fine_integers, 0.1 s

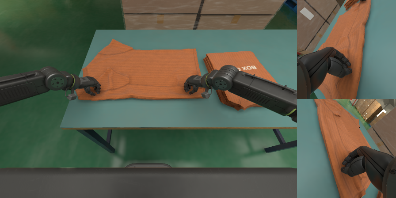R 491 -201 21, -1 0 -100, 77 64 0, 6, tips 13 30 104, 18 49 105, 3 48 105, -11 50 102, -23 51 92. L 482 260 22, 0 0 -100, -71 71 0, 6, tips 12 -30 104, 18 -48 105, 4 -49 105, -11 -49 102, -23 -51 92. Base. Head 0 58. Camera 122 0 545, 53 0 -85, 0 -100 0
49148,-20124,2131,-13339,-28381,0,580,1268,3008,10428,1767,4864,10517,350,4832,10509,-1050,4955,10214,-2349,5080,9210,48242,26044,2170,12049,-28987,4,619,1241,-2979,10430,1775,-4843,10531,351,-4873,10507,-1057,-4893,10202,-2335,-5107,9199,0,0,0,-4,10133

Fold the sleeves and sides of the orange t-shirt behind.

49140,-20112,1900,-13335,-28381,2,640,1251,2993,10434,1791,4831,10501,348,4824,10510,-1052,5025,10215,-2307,5107,9209,48240,26071,1960,12052,-28990,5,630,1245,-2955,10435,1773,-4909,10506,349,-4876,10444,-1059,-4925,10204,-2326,-5120,9200,-6,4,1,-7,10129
